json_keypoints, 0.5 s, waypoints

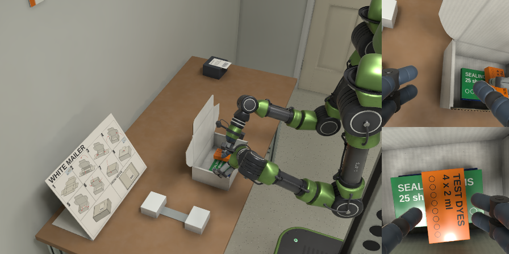R 530 -5 879, 23 -1 -97, -3 -100 0, 52, tips 0 -34 145, 12 36 147, -12 36 146. L 491 181 983, 63 -21 -74, -3 -97 25, 60, tips 0 39 146, 12 -38 147, -12 -38 147. Base. Camera 175 1236 2063, 30 -71 -63, -92 -39 0
{"right": {"points": [502.2, -4.4, 995.3, 531.0, 30.9, 878.6, 529.1, -41.6, 878.7], "thumb": [0.0, -33.9, 145.0], "index": [11.5, 35.6, 146.6], "middle": [-11.5, 35.8, 146.3]}, "left": {"points": [415.2, 207.1, 1072.3, 490.0, 142.7, 993.2, 492.7, 220.1, 973.2], "thumb": [0.0, 39.2, 145.7], "index": [11.5, -38.0, 146.8], "middle": [-11.5, -37.8, 146.7]}, "base": [0.0, 0.0, 0.000]}

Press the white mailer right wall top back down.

{"right": {"points": [447.8, -121.9, 1013.0, 503.3, -83.7, 905.4, 501.3, -166.5, 906.8], "thumb": [0.0, -40.1, 145.0], "index": [11.5, 39.7, 146.6], "middle": [-11.5, 39.8, 146.3]}, "left": {"points": [423.9, 79.1, 1155.7, 518.6, 35.6, 1084.1, 521.1, 115.6, 1083.4], "thumb": [0.0, 38.9, 145.7], "index": [11.5, -38.2, 146.8], "middle": [-11.5, -38.2, 146.7]}, "base": [-0.1, 0.1, 0.000]}
